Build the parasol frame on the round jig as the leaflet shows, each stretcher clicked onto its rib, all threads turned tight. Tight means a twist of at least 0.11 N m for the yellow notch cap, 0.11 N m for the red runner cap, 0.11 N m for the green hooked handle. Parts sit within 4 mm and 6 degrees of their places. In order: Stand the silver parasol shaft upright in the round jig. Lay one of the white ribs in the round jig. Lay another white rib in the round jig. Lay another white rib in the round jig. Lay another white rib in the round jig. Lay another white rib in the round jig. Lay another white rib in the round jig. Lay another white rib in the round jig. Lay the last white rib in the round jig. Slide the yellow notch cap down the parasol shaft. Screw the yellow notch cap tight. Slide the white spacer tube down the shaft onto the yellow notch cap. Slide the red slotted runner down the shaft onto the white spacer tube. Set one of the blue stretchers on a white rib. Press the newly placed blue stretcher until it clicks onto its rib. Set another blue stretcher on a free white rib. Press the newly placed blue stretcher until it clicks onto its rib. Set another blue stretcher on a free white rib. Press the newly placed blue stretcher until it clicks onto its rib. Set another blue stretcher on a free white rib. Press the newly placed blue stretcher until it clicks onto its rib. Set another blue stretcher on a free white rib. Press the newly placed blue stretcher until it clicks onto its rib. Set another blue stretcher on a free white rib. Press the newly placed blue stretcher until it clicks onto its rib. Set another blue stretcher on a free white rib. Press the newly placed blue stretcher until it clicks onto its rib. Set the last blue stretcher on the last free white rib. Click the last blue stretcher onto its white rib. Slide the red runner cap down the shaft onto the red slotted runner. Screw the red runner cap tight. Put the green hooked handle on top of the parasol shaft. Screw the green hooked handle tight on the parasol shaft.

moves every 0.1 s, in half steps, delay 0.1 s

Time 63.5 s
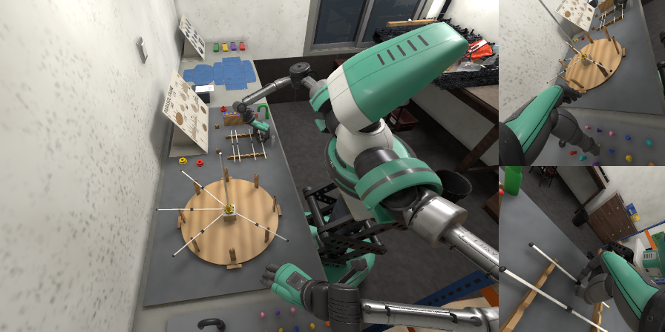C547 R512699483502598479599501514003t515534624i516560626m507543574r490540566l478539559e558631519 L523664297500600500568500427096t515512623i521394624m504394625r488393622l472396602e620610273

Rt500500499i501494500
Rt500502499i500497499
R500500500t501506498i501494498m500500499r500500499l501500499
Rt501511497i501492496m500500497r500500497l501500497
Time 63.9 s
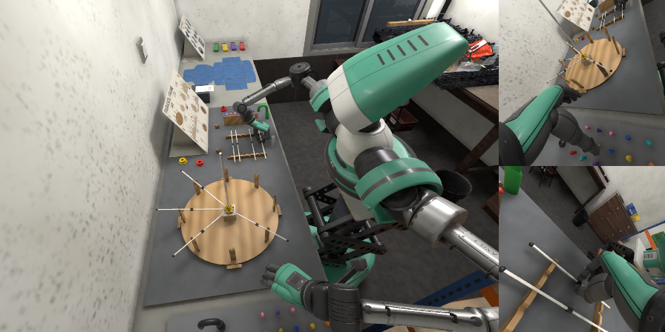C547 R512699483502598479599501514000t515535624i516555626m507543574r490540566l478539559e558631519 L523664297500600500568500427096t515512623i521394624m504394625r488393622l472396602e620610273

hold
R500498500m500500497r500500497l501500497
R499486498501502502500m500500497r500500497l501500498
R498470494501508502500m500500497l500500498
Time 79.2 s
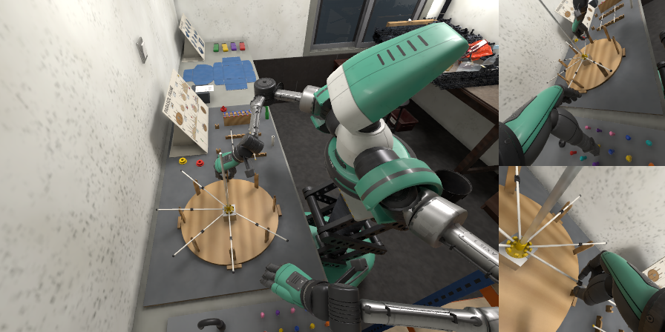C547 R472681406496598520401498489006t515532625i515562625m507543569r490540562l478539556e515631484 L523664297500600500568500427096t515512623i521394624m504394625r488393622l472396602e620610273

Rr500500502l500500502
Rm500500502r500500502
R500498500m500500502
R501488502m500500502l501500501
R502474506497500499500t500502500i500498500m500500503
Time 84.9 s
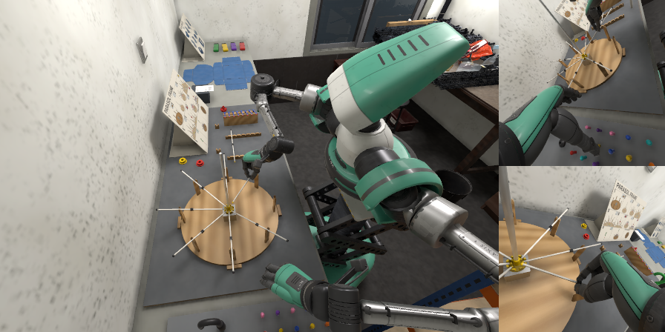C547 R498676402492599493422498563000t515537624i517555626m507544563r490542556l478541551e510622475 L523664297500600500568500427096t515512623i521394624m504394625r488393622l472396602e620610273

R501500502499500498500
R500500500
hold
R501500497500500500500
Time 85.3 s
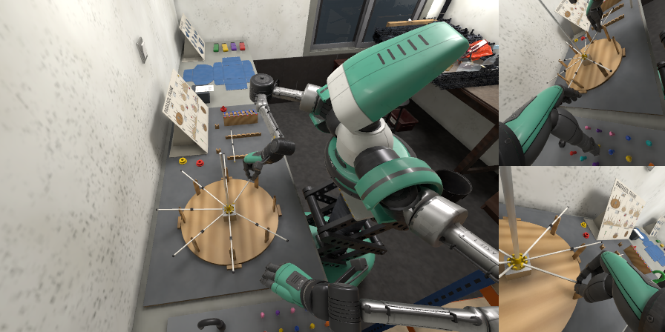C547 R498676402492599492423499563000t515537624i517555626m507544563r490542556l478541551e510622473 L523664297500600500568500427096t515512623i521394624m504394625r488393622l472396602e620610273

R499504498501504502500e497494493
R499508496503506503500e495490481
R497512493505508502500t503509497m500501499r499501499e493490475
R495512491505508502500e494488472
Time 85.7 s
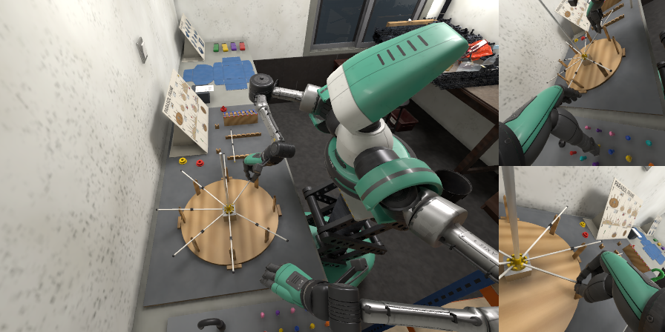C547 R498677401491599494424497565000t515537624i517555626m507544563r490542556l478541551e509621470 L523664297500600500568500427096t515512623i521394624m504394625r488393622l472396602e620610273

R496514495503506501500e497488480
R499514498e499488487
R500512500500502500500e500490494
R500510500t501507498i500493497e500486496
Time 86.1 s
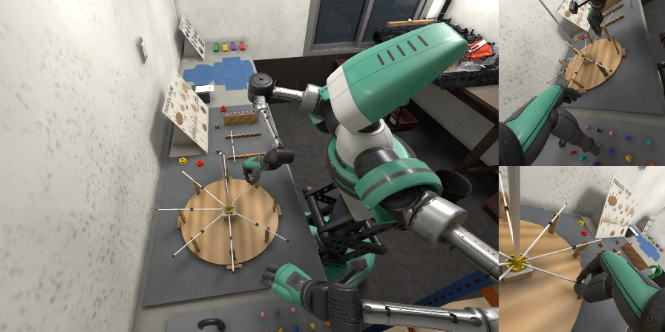C547 R497680400490599496427495568000t516537624i517555626m507545562r489543556l478541551e508618466 L523664297500600500568500427096t515512623i521394624m504394625r488393622l472396602e620610273

Rt500502499i500498499e500492496
Rt500499500i500501500
Rt501499500
Rt501498500i500502500
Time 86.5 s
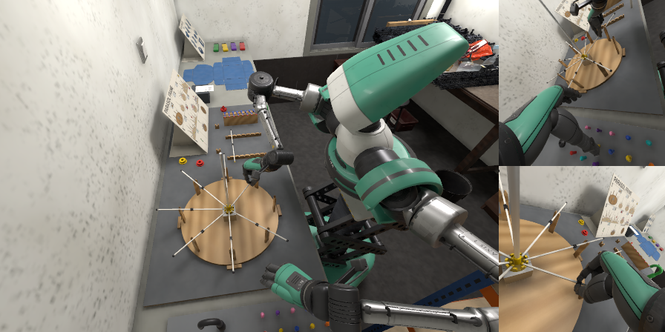C547 R497682400490599496427495568000t515536624i517557626m507545562r489543556l478541551e508617465 L523664297500600500568500427096t515512623i521394624m504394625r488393622l472396602e620610273

Rt501497500i500502500
Rt500495500i499507500m500500502r500499501l500499501
Ri499505500m500497504r500499502l500499504
Rt499499500m500499504r500498506l500499503
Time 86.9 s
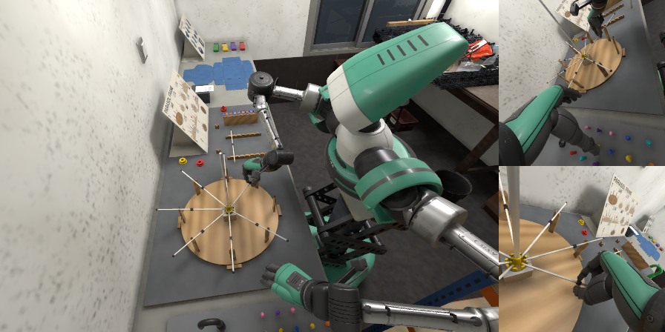C547 R497681400490599496427495568006t516532624i516561626m507545564r490542557l478541552e508617465 L523664297500600500568500427096t515512623i521394624m504394625r488393622l472396602e620610273

Rm500499507r500499504l501498504
Rm499501505r501497504l501498503
Rm499500503r500499505l501499503
Rm500500502
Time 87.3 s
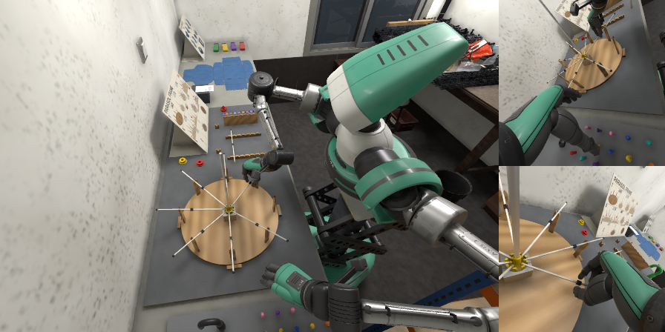C547 R497682400490599496427495568007t515532624i516563626m506544571r490540562l478539557e508617465 L523664297500600500568500427096t515512623i521394624m504394625r488393622l472396602e620610273

Rm500500502r500501503l501500502
Rm500500502
R501498502m500500502l500500501
R500488504m500500502
R497476510502496499500i500497499e508470510
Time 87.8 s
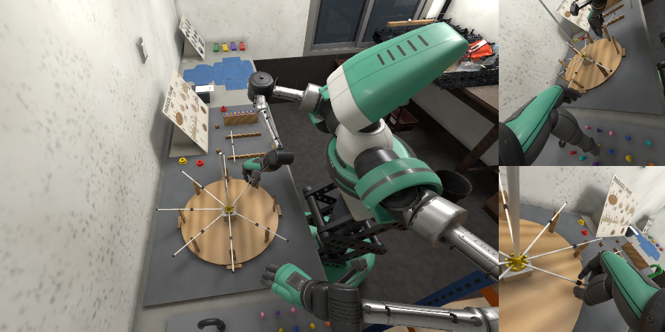C547 R497681400490599496427495568007t515532624i516563626m506544573r490540566l479539559e508617466 L523664297500600500568500427096t515512623i521394624m504394625r488393622l472396602e620610273

R489464528503488497500t500504499i500493498m500500499r500500499e521446533
R478456549504482494500t500501500i500498500m500500501r499500500e534444566
R469462574505476490500t500503499i500497499m500500499r500500499e546472602
R463474593506470487500t500499501i500502501m500500501r500500501e561496620
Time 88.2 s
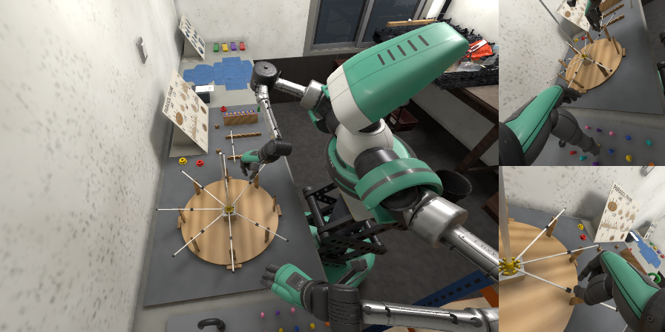C547 R495675406493600498422496563002t515534624i516558625m506544574r490540566l478539559e513608473 L523664297500600500568500427096t515512623i521394624m504394625r488393622l472396602e620610273

R460490603506468487500e573512622
R463500604508466488500e578530614
R465512604509466490500
R467520605510468492500
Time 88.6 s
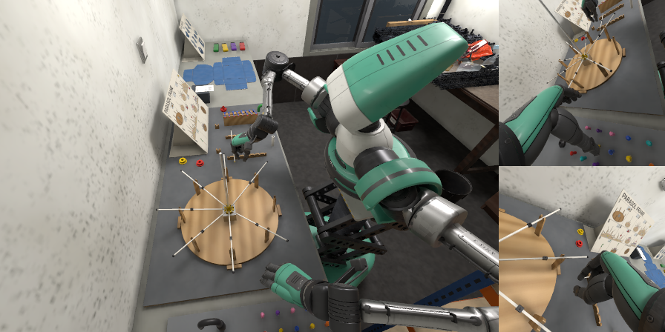C547 R487672427502600502410501543004t515533625i516560626m506544574r490540566l478539559e527610498 L523664297500600500568500427096t515512623i521394624m504394625r488393622l472396602e620610273

R467526605511468496500
R469530602513466499500
R472538601511466502500
R475544597510466503500
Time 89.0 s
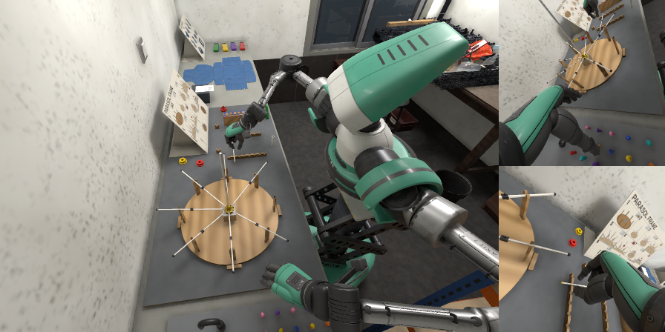C547 R480677449505599510402503520004t515533625i516560626m506544574r490540566l478539559e545620514 L523664297500600500568500427096t515512623i521394624m504394625r488393622l472396602e620610273

R478550594510468505500
R482554588510468505500
R489554571508474503500
R494546552507480502500
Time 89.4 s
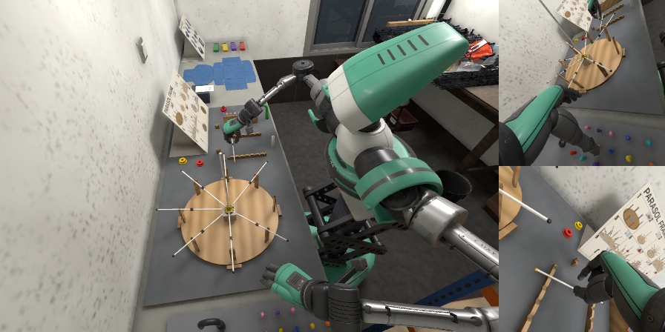C547 R475687470500598518400500496004t515533625i516560626m506544574r490540566l478539559e562629520 L523664297500600500568500427096t515512623i521394624m504394625r488393622l472396602e620610273

R497526527504488500500
hold
hold
hold
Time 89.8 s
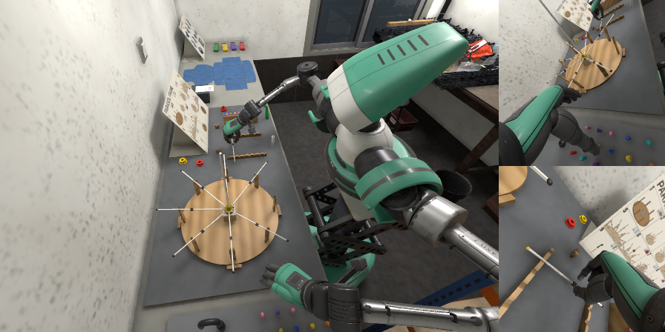C547 R474694477497598521401500487004t515533625i516560626m506544574r490540566l478539559e567630521 L523664297500600500568500427096t515512623i521394624m504394625r488393622l472396602e620610273

hold
R500506500
R499512503
R499518503
R499520503499500503500
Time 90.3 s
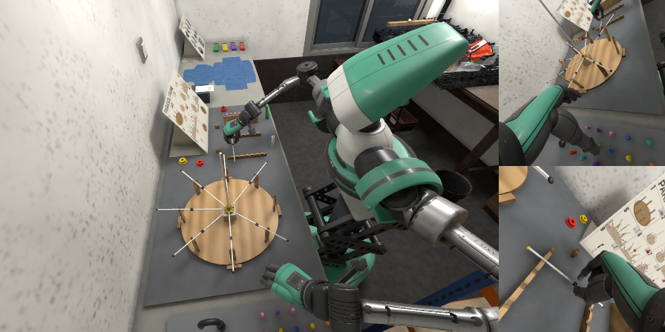C547 R474695477497598521401500487004t515533625i516560626m506544574r490540566l478539559e567630521 L523664297500600500568500427096t515512623i521394624m504394625r488393622l472396602e620610273

R499516503
R500512504t500504500i500496500
Rt500507500i500494500
Ri501493500
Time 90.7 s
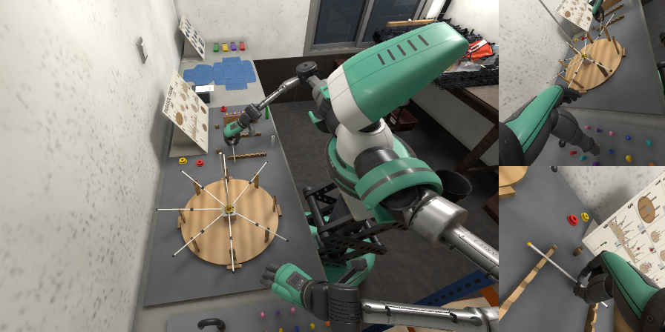C547 R474699478496598520401499487003t515533625i516560626m506544574r490540566l478539559e566631521 L523664297500600500568500427096t515512623i521394624m504394625r488393622l472396602e620610273

Rt500501499i501493499
Rt501506498i501494498m500500499r500500499
Rt501511496i501491496m500500497r500500497l501501498
R500498500t501512496
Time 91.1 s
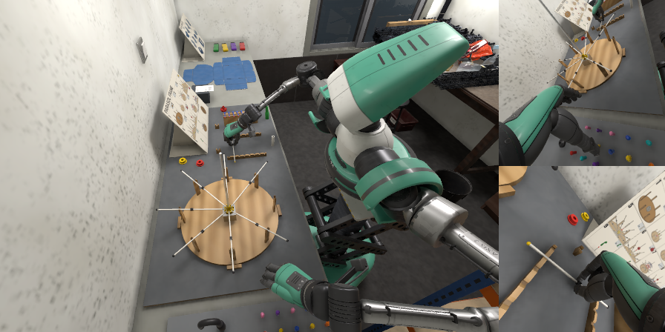C547 R474699478496598520401499487000t515535625i516555626m506544574r490540566l478539559e566631521 L523664297500600500568500427096t515512623i521394624m504394625r488393622l472396602e620610273

R501488497502502499500i502491497m500500497r500500497l501501497
R503474492502504499500m500500497r500500497
R513460478502512499500t501510497m500500497r500500497l500500498
R522448462501522497500i501489496m500500497r500500497l500500498
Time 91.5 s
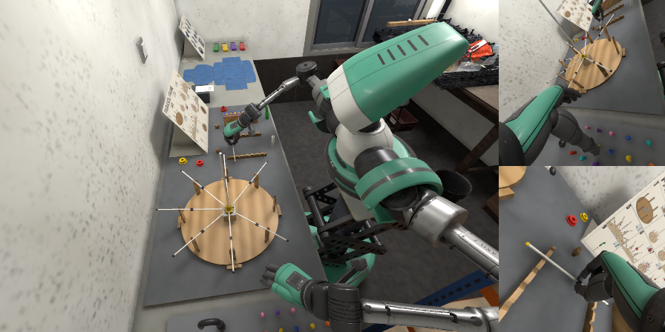C547 R474696477497598521401499488000t515538624i517556626m506544570r490540563l479540556e566630521 L523664297500600500568500427096t515512623i521394624m504394625r488393622l472396602e620610273

R532442443501532497500
R539442427500540496500m500500497r500501497l500501498
R544448419499542492500
R544452414498542490500m500500497r500501497l500501498e401452459
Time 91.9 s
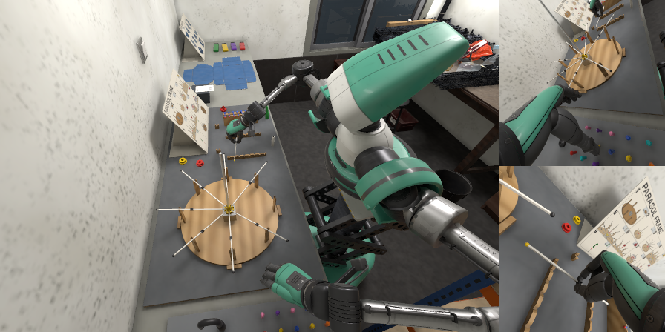C547 R481685466503598521400501510000t515537624i516555626m506544567r490540559l479540554e558627519 L523664297500600500568500427096t515512623i521394624m504394625r488393622l472396602e620610273

R544458413496544491500e401444448
R543460411497544493500m500501498r500501498l500501498e400444434
R546466407497542493500e403450421
R545470406500542494500e405454410
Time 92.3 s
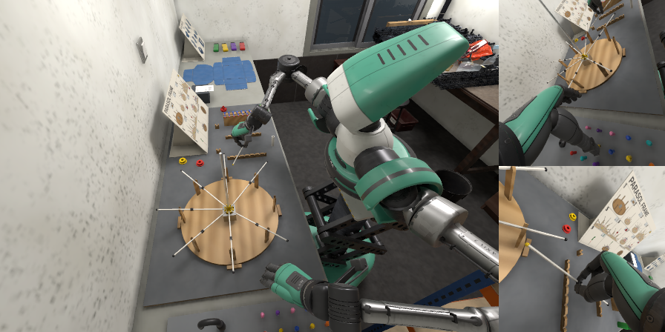C547 R490676447514598516408507540000t515537624i516555626m507544564r490541557l478541552e538617509 L523664297500600500568500427096t515512623i521394624m504394625r488393622l472396602e620610273

R543472404502544493500m500500499r499502499e417440395 Le500500500
R542478403504544494500e431424376
R541480401507542495500e445430367
R540482399509542495500e454456368
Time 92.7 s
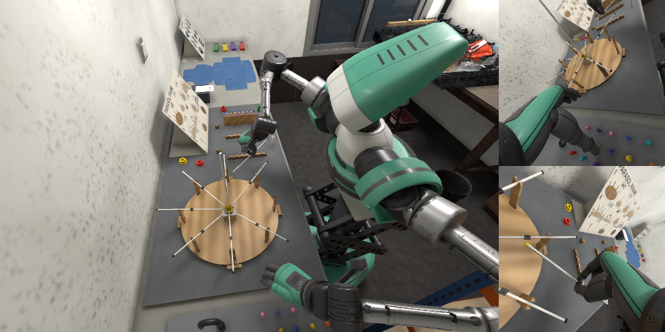C547 R500670427522597511425509566000t515537624i516555626m507545563r490543555l478542551e521605488 L523664297500600500568500427096t515512623i521394624m504394625r488393622l472396602e620610273

R540486399510542494500e461480365
R538494398512542493500e469498368
R533500397512542491500e479508373
R527508397512542491500
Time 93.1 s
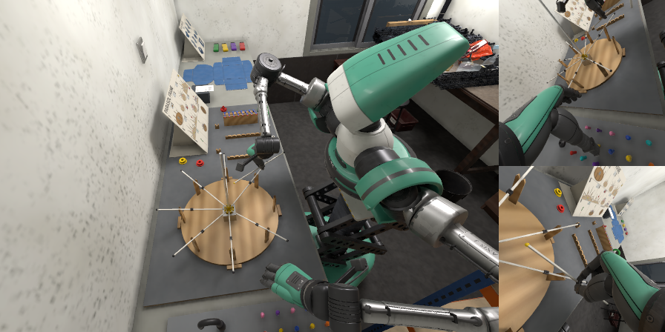C547 R508667406528595511449505586000t515537624i516555626m507545563r490543555l478542551e512599459 L523664297500600500568500427096t515512623i521394624m504394625r488393622l472396602e620610273

R518518401510542492500
R508534409507540491500
R497538431503534492500
R488536453500526496500
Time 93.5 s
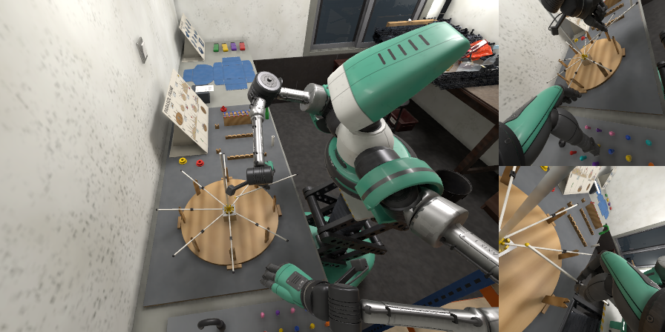C547 R513671385538592509477500597000t515537624i516555626m507545563r490543555l478542551e510605435 L523664297500600500568500427096t515512623i521394624m504394625r488393622l472396602e620610273

R491522478497516499500
R498508494498506501500
hold
hold
